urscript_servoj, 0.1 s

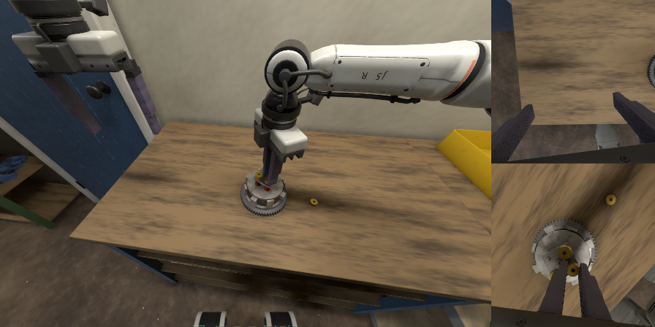R joints 106 24 -96 100 -76 88 -36, 429 -65 122, 0 0 -100, -93 -36 0, 18. L joints 139 42 -125 90 -56 93 -143, 463 269 251, 0 0 -100, 0 -100 0, 128. Torso joints 306. Base. Head 0 46. Camera 151 0 456, 70 0 -72, 0 -100 0
servoj([1.8459, 0.4156, -1.6791, 1.7434, -1.3280, 1.5359, -0.6298]) # right
rq_move(218) # right
servoj([2.4329, 0.7397, -2.1804, 1.5713, -0.9743, 1.6172, -2.4887]) # left
rq_move(0) # left
set_torso([0.306])
set_base([0.000, 0.000, 0.0000])
set_head([-0.0006, 0.7989])

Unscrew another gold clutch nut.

servoj([1.8135, 0.4152, -1.6414, 1.7381, -1.3440, 1.5621, -1.1442]) # right
rq_move(254) # right
servoj([2.4349, 0.7395, -2.1795, 1.5698, -0.9732, 1.6195, -2.4895]) # left
set_head([-0.0005, 0.7965])
